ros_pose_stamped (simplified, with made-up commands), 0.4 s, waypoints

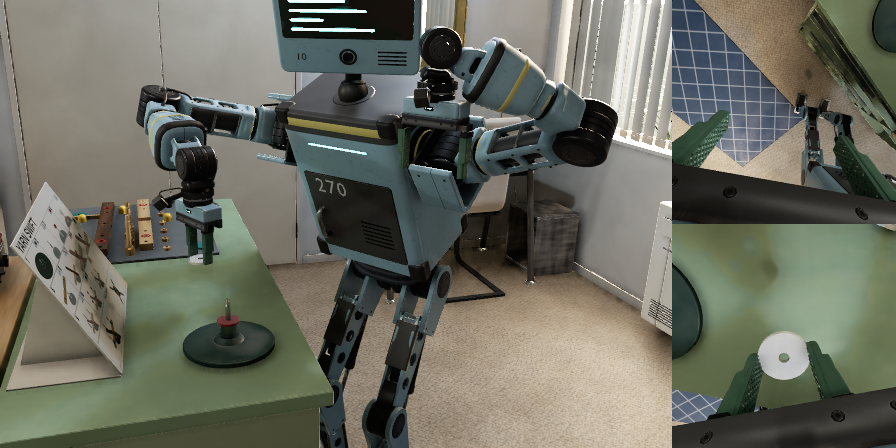R 457 -141 114, 1 -1 -100, -12 -99 0, 47. L 320 351 368, 0 -1 -100, 0 -100 1, 110. Base. Camera 1346 941 643, -75 -59 -31, -62 78 1
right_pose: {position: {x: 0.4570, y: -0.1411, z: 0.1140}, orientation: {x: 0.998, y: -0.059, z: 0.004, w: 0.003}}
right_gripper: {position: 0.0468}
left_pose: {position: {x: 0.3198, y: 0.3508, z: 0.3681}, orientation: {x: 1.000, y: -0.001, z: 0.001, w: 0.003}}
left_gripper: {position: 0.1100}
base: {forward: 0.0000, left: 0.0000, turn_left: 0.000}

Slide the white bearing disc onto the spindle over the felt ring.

right_pose: {position: {x: 0.5138, y: 0.0123, z: 0.1356}, orientation: {x: 0.998, y: -0.058, z: 0.006, w: 0.002}}
right_gripper: {position: 0.0370}
left_pose: {position: {x: 0.3195, y: 0.3511, z: 0.3684}, orientation: {x: 1.000, y: -0.001, z: 0.001, w: 0.003}}
base: {forward: 0.0001, left: 0.0000, turn_left: 0.000}
